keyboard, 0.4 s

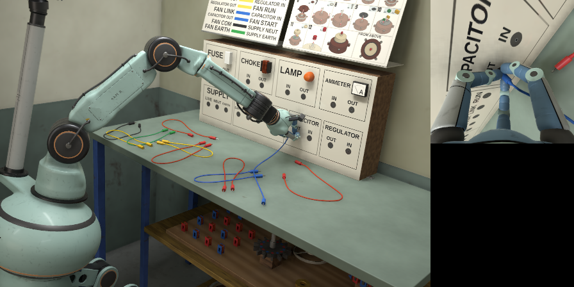R 318 538 1674, 62 53 59, -44 85 -30, 9, tips 0 -8 140, 14 -3 144, -10 12 145. Base. Camera 630, 2 34 94, 100 -7 0

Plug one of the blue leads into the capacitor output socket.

> a1 s2 x9 thumb 0 4 -1 index -2 -1 -1 middle 2 1 -1
